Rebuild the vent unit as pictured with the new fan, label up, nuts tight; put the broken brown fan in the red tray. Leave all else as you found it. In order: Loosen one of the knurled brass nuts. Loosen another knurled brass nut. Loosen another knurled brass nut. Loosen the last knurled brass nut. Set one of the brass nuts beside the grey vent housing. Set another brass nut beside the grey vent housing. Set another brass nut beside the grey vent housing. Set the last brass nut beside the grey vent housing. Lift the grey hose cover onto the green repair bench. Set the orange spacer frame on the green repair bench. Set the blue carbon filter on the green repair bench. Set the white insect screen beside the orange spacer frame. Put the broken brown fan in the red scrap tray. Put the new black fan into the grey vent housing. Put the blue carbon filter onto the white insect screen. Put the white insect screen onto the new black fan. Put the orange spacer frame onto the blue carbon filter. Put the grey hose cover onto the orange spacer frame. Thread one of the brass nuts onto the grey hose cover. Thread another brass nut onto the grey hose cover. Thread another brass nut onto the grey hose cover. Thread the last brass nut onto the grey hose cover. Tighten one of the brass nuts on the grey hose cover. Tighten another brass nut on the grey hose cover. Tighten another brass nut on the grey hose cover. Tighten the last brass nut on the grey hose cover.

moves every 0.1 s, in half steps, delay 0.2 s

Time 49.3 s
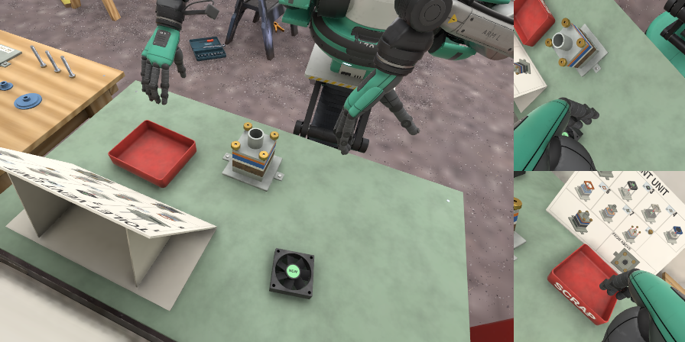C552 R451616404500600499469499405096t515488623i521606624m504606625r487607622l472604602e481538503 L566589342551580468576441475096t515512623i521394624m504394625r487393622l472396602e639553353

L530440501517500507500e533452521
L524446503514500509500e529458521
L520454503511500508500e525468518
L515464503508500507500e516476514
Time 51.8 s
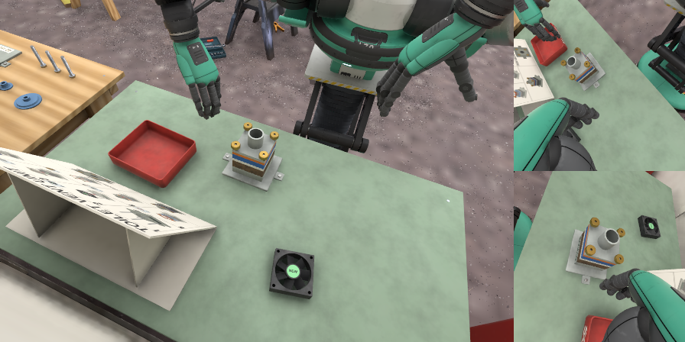C552 R473606388474594522568534435096t515488623i521606624m504606625r487607622l472604602e457569472 L574570343543588482581453465096t515512623i521394624m504394625r487393622l472396602e649538360

R510468497509472509500e498490461
R505482497505486506500
hold
R500498500500500500500
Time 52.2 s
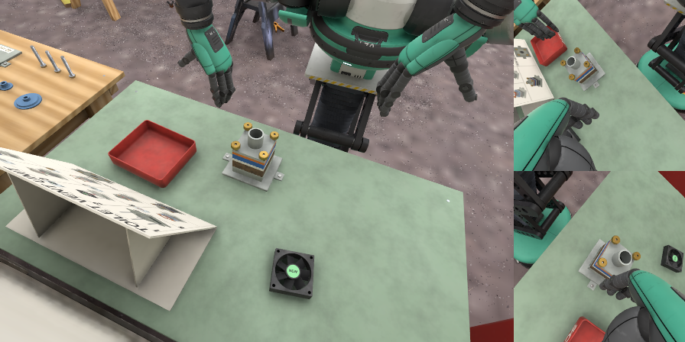C552 R475596386458589519581546463096t515488623i521606624m504606625r487607622l472604602e456567459 L574571343543588482581453465096t515512623i521394624m504394625r487393622l472396602e649538360

hold
hold
hold
Li499500500m500510500r500504501
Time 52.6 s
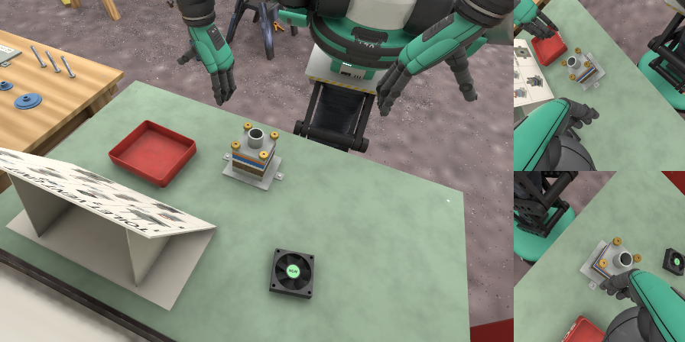C552 R476595386457588519581547465096t515488623i521606624m504606625r487607622l472604602e456567458 L574570343543588482581453465096t515512623i521394624m504394625r487393622l472396602e649538360

Li497500500m500534493r500524499l501512505
Li495500500m501554471r501557481l504543504
Li495500500m502547457r502558455l507562480
Lm502525463r503536451l505548456
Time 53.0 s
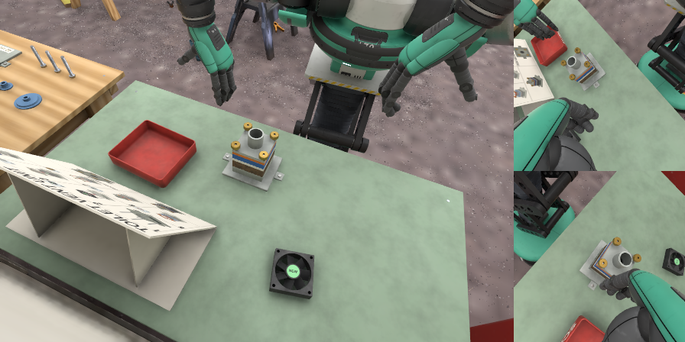C552 R476595386457588519581547465096t515488623i521606624m504606625r487607622l472604602e456567458 L574570343543588482581453465084t515512623i518395624m504432615r487425619l473414609e649538360

Lr501510469l502520458
Lm500502493l500501477
Lm500500495r500500495l501500494
Lr500499496l500499497
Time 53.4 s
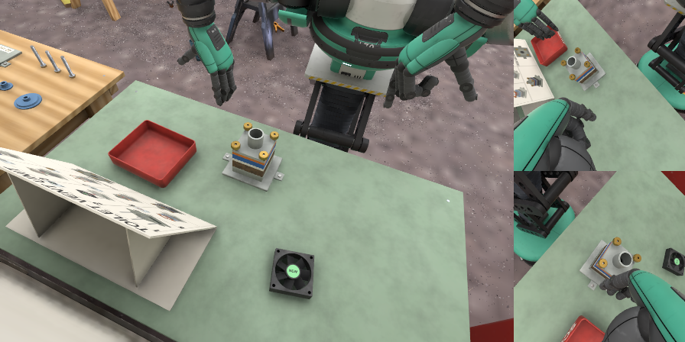C552 R476595386457588519581547465096t515488623i521606624m504606625r487607622l472604602e456567458 L574570343543588482581453465072t515512623i515395624m506456579r490461571l478462564e649538360

Ll501500498
Ri499500500m500493500r500499500
Ri497500500m500467494r500480501l501492504 Ll501500500
Ri495500500m501445473r501448487l503463506
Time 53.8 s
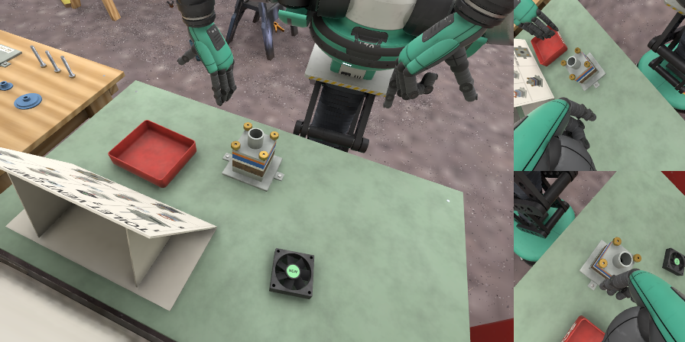C552 R476595386457588519581547465096t515488623i521606624m504605625r487606622l472604602e456567458 L574570343543588482581453465072t515512623i515395624m506456575r490460566l479461560e649538360

Rm502451457r502438457l507439486
Ri497500500m502474462r502460448l506448460
Rr502488463l504475456
Rm500497492r501499488l500497472
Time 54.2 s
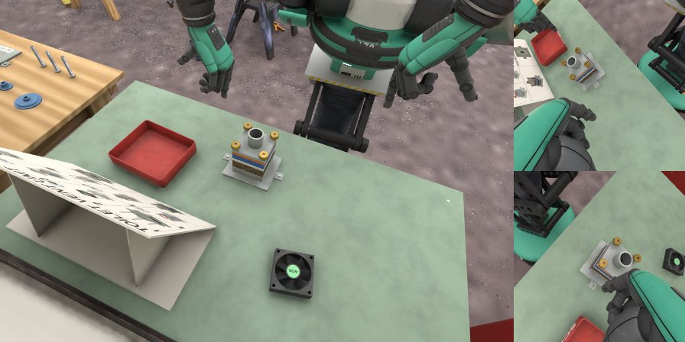C552 R476595386457588519581547465072t515488623i516604624m506545585r489540582l478542588e456567458 L574570343543588482581453465072t515512623i515395624m506456575r490460566l479461560e649538360

Rm500499494r500500498l500500492
Rm500500496r500500498l501500498
R501502502r500500498l501500498 L498500501
R504512500r500500498l500500498 L480518501
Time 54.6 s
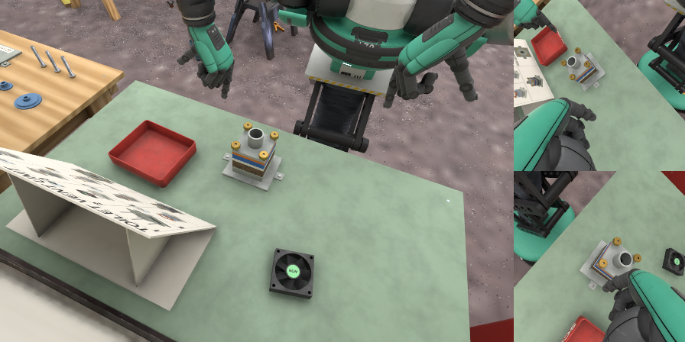C552 R476595386457588519581547465072t515488623i515605624m506543575r490540569l479538562e456567458 L574570343543588482581453465072t515512623i515395624m506456575r490460566l479461560e649538360

R512526496r500500498l500500499 L455540501
R517542494l500501499 L428562499
R520554492 L411576498
R520552492 L405582499e419520488
